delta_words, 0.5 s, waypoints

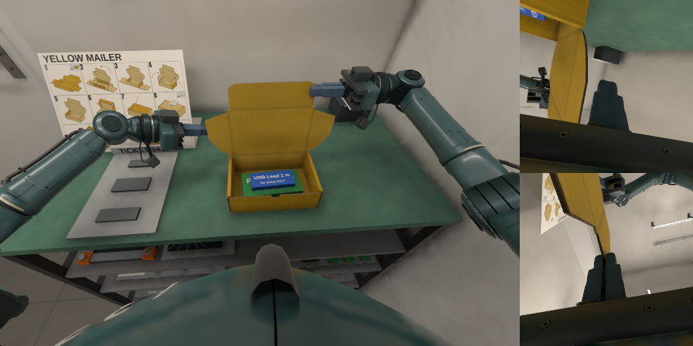R 125 222 460, -100 0 -5, 5 -1 -100, 2. L -143 335 463, 82 35 45, -48 1 88, 0. Base. Head 3 47. Camera 1258, 0 74 68, 100 0 0

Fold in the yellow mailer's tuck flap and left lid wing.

R right 1 tipaway 0 close 2 L right 20 near 27 cw 8 open 40 B500500500
